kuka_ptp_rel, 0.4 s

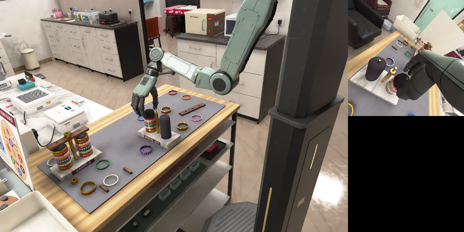R joints -19 14 94 38 -100 -75, 476 270 147, 0 1 -100, -23 97 1, 60, tips 20 13 149, 27 93 150, 5 91 150, -16 86 146. Torso joints 803. Base. Camera -454 750 723, 71 -48 -51, -59 -80 -7

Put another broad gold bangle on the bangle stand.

PTP_REL {A1 5.11, A2 3.50, A3 1.58, A4 1.66, A5 -6.98, A6 -0.56}
GRIP(78.2)
SET_thumb({thumb_x -0.2, thumb_y -2.9, thumb_z 0.0})
SET_index({index_x 0.0, index_y 6.7, index_z 0.0})
SET_middle({middle_x 0.0, middle_y 7.7, middle_z 0.1})
SET_ring({ring_x 0.0, ring_y 14.4, ring_z 0.1})
